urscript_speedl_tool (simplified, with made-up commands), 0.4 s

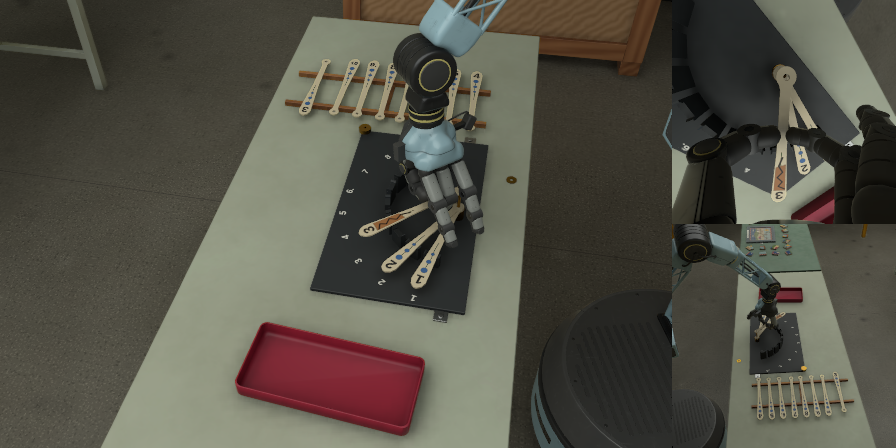R 139 936 970, 8 99 -13, 48 -15 -86, 5, tips 0 -16 158, 30 102 173, 0 12 161, -30 108 171. Camera 1008, -2 71 70, 100 4 0

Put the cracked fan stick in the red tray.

speedl(in_tool([-0.029, 0.027, -0.032, 0.00, -0.02, 0.12]), a=5)
rq_move(255)
set_thumb([0.000, 0.000, 0.000])
set_index([0.000, -0.008, 0.003])
set_middle([0.000, 0.000, 0.000])
set_ring([0.000, 0.000, 0.000])
